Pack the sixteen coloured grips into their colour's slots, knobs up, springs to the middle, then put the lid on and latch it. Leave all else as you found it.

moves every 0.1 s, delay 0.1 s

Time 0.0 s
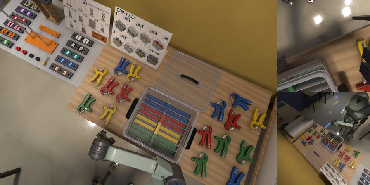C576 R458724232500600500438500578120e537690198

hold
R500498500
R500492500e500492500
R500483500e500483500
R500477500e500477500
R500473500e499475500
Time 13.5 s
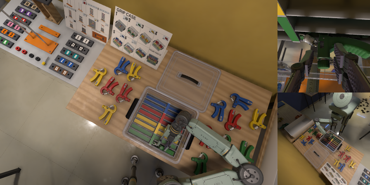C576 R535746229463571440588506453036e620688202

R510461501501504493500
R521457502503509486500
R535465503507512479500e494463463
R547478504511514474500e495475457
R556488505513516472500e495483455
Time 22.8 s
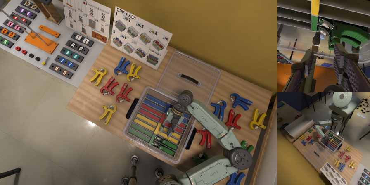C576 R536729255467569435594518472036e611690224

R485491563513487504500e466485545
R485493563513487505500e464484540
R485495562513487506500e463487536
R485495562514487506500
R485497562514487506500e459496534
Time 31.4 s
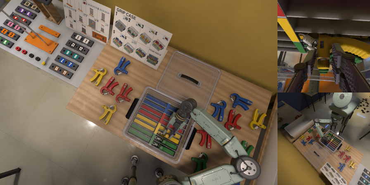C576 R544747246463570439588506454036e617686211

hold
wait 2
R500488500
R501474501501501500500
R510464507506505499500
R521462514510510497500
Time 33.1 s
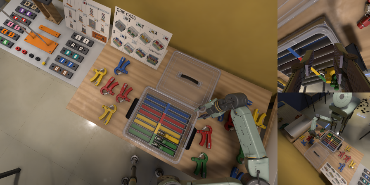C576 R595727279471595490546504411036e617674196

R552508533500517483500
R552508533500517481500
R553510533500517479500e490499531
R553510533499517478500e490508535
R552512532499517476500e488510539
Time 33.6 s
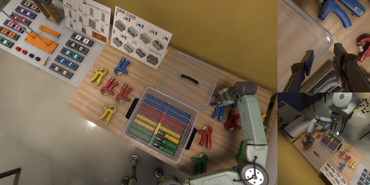C576 R623731296500600494516494401036e612674212

R551513532499517474500
R550513531499516472500
R548513529499515470500
R543512525499514468500
R534511520499513469500
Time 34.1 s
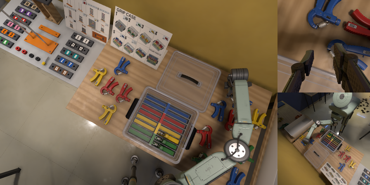C576 R649737311542589484481492402036e601681235

R522507514499509475500
R511504508499505482500
R505501503500502490500
hold
R500500500500500499500
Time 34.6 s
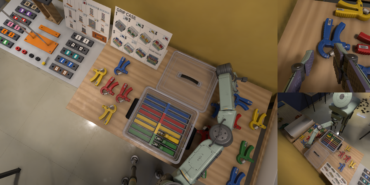C576 R658740316566571476467499405036e595686244

hold
R500501501 B499501500
B492505500
B480512500
B467520500
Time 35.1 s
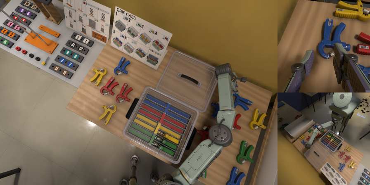C576 R656741315566571476467499405036e591686242

B457526500
B451529501
B452529501
B457526500
R500500500 B468519500
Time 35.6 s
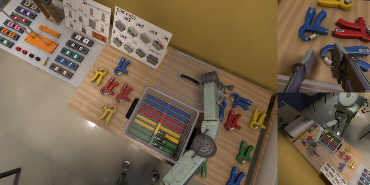C576 R632740301567571477468499405036e567686228

B481511500
hold
hold
hold
hold
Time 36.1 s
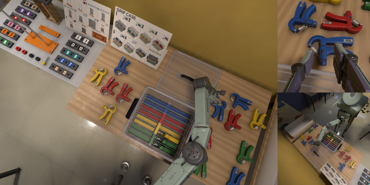C576 R625740297567571477468499405036e563686225

hold
hold
hold
hold
R502511499
R504524499
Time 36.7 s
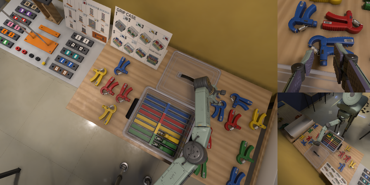C576 R625740297567571477468499405036e563687225

R506535498
R507538498
R508537497
R508531497
R507522497
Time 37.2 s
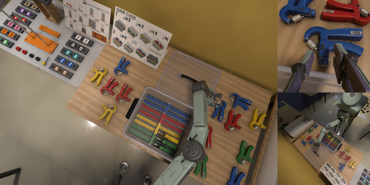C576 R629759296566571476467499405036e564697226

R505514498
R503507499
hold
hold
R500500500500500500477
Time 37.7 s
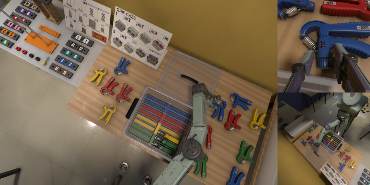C576 R631764295566571476468499405036e564699226

hold
hold
hold
hold
hold
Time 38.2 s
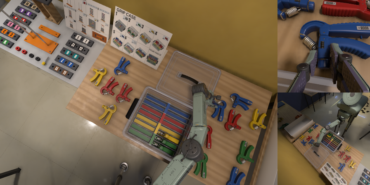C576 R631764295567571476468499405023e564699226

hold
hold
hold
hold
R499490500499497500500
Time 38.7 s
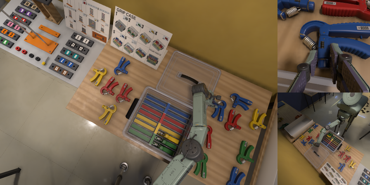C576 R631764295567571476468499405022e564699226

R498479501497493500500
R493469502493484500500
R485467503488475500500
R480468504485471499500e510465477
R476470504484471499500e510474477
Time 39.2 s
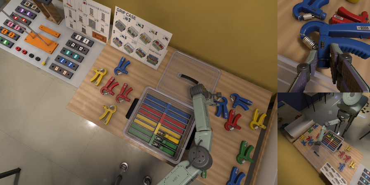C576 R625750297573568490501484401022e569684217

R472473506483471498500e509482480
R470474506482471497500e508487482
R468475506481471496500e507490484
R468477505481471495500e508495485
R467478505480472495500e507499488
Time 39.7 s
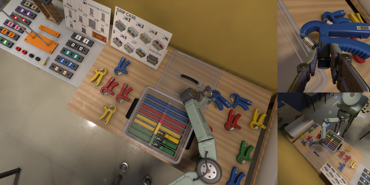C576 R609736299577563510548452426022e574677207

R466480505480472495500e506501491
R466480504480473494500e504500493
R467482503480473493500e504501494
R467483503480473492500e501496496
R466484503479473492500e501498497
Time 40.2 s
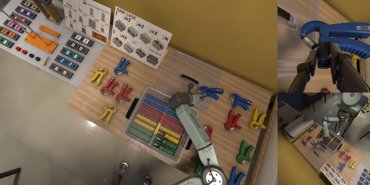C576 R591726301575561526566427480022e577676202

R466484502479474492500e500496497
R467486501480474492500e501499497
R467487501481473492500e501498497
R467488500480473491500e502502498
R468488499481474490500e500497498
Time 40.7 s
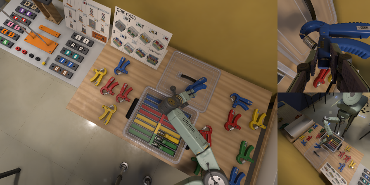C576 R573718302568562539549422539022e577675201

R467490498481472490500e500499498
R469490498482472490500e501500497
R470492497482472490500e501499497
R471493497483473490500e502503499
R470494496483472489500e502502499
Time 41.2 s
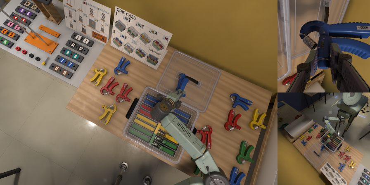C576 R556714300557565550504437578022e578675199

R471496496484471489500
R472496496485471488500e501500498
R473498495486471488500e503507499
R474501495487471487500e503505498
R476502495487471486500
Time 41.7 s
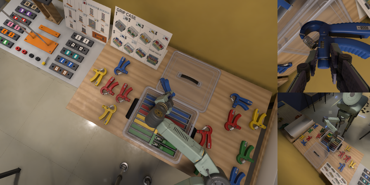C576 R541713298543569558449465579022e578676198

R477504495487471484500
R482508496488474483500e500506504
R485512496489477482500e500510508
R491513498491482486500
R495510498494488490500
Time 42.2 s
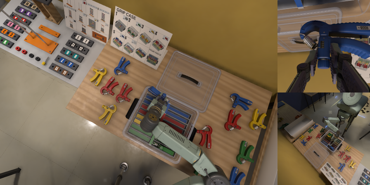C576 R532718296537571561414501551022e578676200

R499505499497494495500
R500502500
hold
hold
R500511500
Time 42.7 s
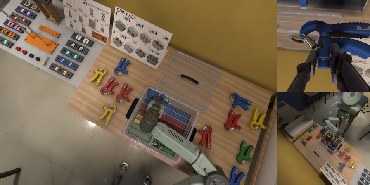C576 R532719296537571560412506546022e578676200

R500525499
R500539499
R500545500
R500543500e503523507
R499537499e503522506
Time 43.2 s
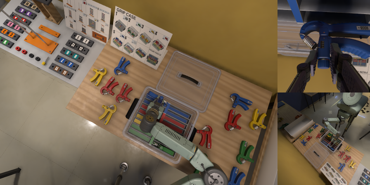C576 R532738296537570561412506547022e579684203

R499528499
R500519500
R500510500
R500504500500500500514
R500501499
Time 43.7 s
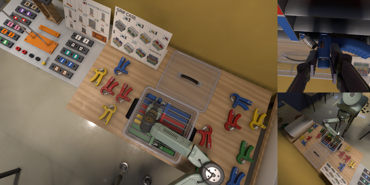C576 R532748296537570561412507546024e579689204

hold
R500499500
hold
hold
R500487500
R500474501499501501500
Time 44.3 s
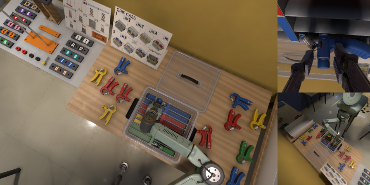C576 R532747296537571560412506546036e579688204

R496468506494504508500
R490471513488508516500
R483477520485513522500
R477480525483517525500e477505536
R474485528483519526500e471510542
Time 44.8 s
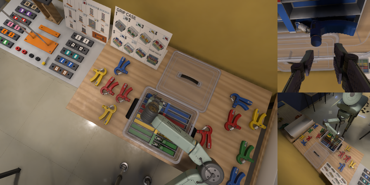C576 R528733301527585546417496556036e575684209

R472488530484520525500
R471491533485522524500
R469494535486524523500
R468500538488525523500
R467505540490526522500
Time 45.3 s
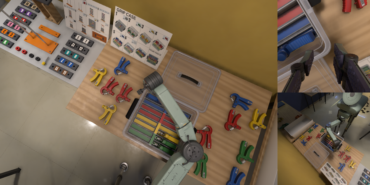C576 R511727319490599510455486588036e550690235

R466511541492528522500
R464516544493529522500
R466522544496528521500
R466527543499528522500
R469533540501528522500
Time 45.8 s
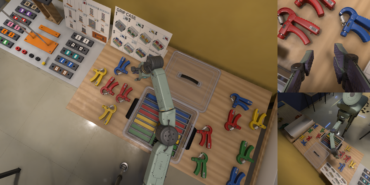C576 R492735341455589510508493599036e528699247

R471535536503527521500
R480529526503521517500
R487522516503515513500
R495511508
R500503503502503502500
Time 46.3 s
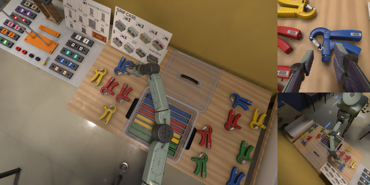C576 R479750354437571531544500590036e531714246

R502499501
hold
hold
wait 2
R500501501
hold
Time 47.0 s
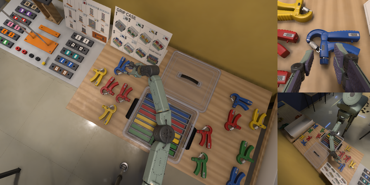C576 R480750355437571533545499589036e532714246

hold
hold
R497510502
R493520504
R490527505
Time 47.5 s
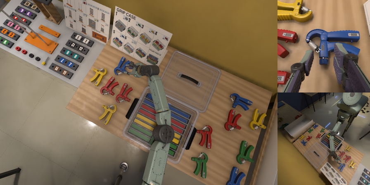C576 R479753355437571533545499589036e529716246

R491526505
R493522504
R495514503
R497506501
R499502500
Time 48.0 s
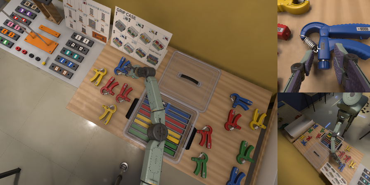C576 R475764358437570533545499589036e523719248

hold
R500500500500500500477
R500500500
hold
hold
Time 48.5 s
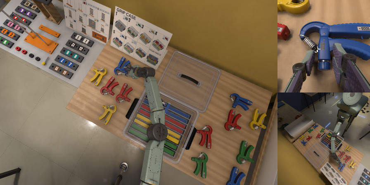C576 R475764358437570533545499589025e523720248

hold
hold
hold
hold
hold
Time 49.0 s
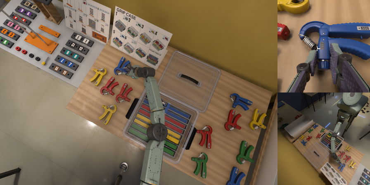C576 R475764358437570533545499589022e523720248

hold
R500488500
R501475499500499499500
R504459494503496494500
R509450487506492488500
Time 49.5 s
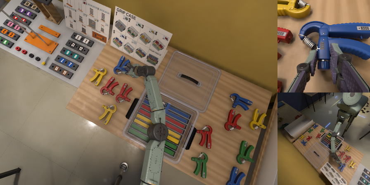C576 R475755357439572532543496590022e526715248

R515448479508489483500
R519450473508487479500
R521455469507485477500
R523457467507484476500
R526460464507483476500
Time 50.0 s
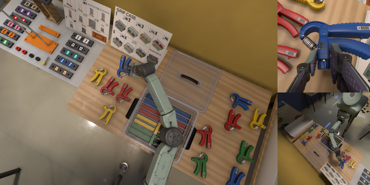C576 R485730342463587532514471595022e542697242

R528464462507482476500
R529469461507481475500
R530472459506480474500e525471475
R532476457506480473500e526474472
R534481457506480474500
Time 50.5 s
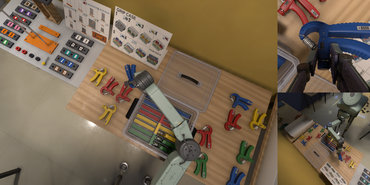C576 R499715323491593536471463588022e553683232

R535488456505480473500
R535493456504480473500
R535499456504480473500e529497464
R535504458505481474500e529505464
R533511462505482473500e526500461
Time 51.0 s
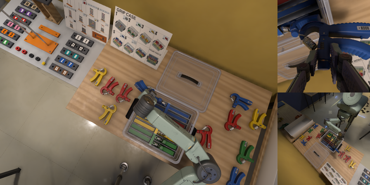C576 R519711298523584550425483563022e572674209

R528515467504483474500e520496464
R518516478503487480500e515507478
R510515488502492487500e511516492
R504509496501496494500e504513500
hold
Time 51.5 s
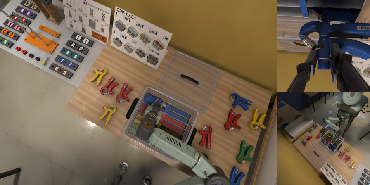C576 R528719288537571560412506546022e579678199

hold
hold
R500512500
R500526500
R500539500
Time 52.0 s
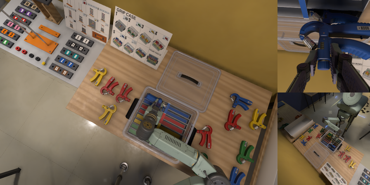C576 R528724288536571561411506546022e579680199

R500544500e503522507
R500544500
R500538500
R500529499
R500519499
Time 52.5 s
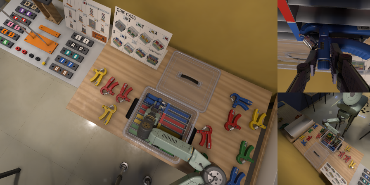C576 R528745288536571561411506546022e581690202

R500509500
R500503500500500500514
hold
hold
hold
